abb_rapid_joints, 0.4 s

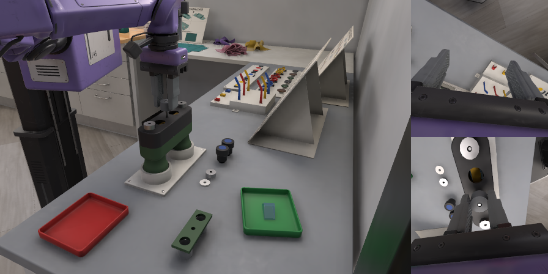R joints 127 75 64 127 -40 -112 16, 394 -278 1029, 0 0 -100, -95 32 0, 28. L joints 142 40 68 124 100 99 -137, 345 98 1114, 0 0 -100, 0 100 0, 94. Torso joints 752. Base. Camera 546 -909 1269, -8 89 -46, 99 10 2
T_ROB_R: MoveAbsJ [127.0,74.6,63.8,127.3,-39.9,-112.4,15.9], vmax, fine, tool0;
T_ROB_R: g_MoveTo 28.0;
T_ROB_L: MoveAbsJ [141.9,40.1,68.2,123.9,99.6,98.8,-137.0], vmax, fine, tool0;
T_ROB_L: g_MoveTo 94.0;
Set_torso [751.8];
Set_base [0.0,0.0,0.0];

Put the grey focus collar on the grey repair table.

T_ROB_R: MoveAbsJ [127.8,72.8,67.0,113.3,-33.1,-121.4,9.6], vmax, fine, tool0;
T_ROB_R: g_MoveTo 22.1;
T_ROB_L: MoveAbsJ [141.8,39.9,68.1,123.8,99.6,98.7,-137.0], vmax, fine, tool0;
